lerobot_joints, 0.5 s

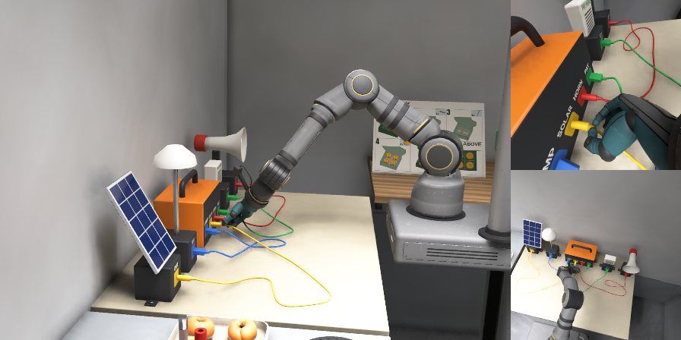R joints 13 49 33 98 87 -41 20, 614 59 35, 73 31 -61, -6 -86 -50, 0, tips 14 30 91, 16 46 91, 6 37 56. Torso joints 528. Base. Camera 326 1550 579, 13 -96 -25, -99 -14 1
{"j1.pos": 12.7, "j2.pos": 49.0, "j3.pos": 32.5, "j4.pos": 97.6, "j5.pos": 87.4, "j6.pos": -41.0, "j7.pos": 20.4, "grip.pos": 0, "thumb_x.pos": 14.0, "thumb_y.pos": 29.5, "thumb_z.pos": 91.1, "index_x.pos": 15.8, "index_y.pos": 46.1, "index_z.pos": 90.6, "middle_x.pos": 5.8, "middle_y.pos": 36.7, "middle_z.pos": 56.3, "t1.pos": 527.8, "forward.pos": 0.0, "left.pos": 0.0, "turn_left.pos": 0.0}

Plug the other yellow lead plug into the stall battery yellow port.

{"j1.pos": 12.7, "j2.pos": 48.8, "j3.pos": 32.5, "j4.pos": 98.0, "j5.pos": 87.2, "j6.pos": -41.0, "j7.pos": 20.7, "grip.pos": 45, "thumb_x.pos": 12.8, "thumb_y.pos": 8.6, "thumb_z.pos": 90.9, "index_x.pos": 11.7, "index_y.pos": 78.5, "index_z.pos": 88.7, "middle_x.pos": 5.6, "middle_y.pos": 36.6, "middle_z.pos": 62.6, "t1.pos": 527.8, "forward.pos": -0.1, "left.pos": 0.0, "turn_left.pos": 0.0}
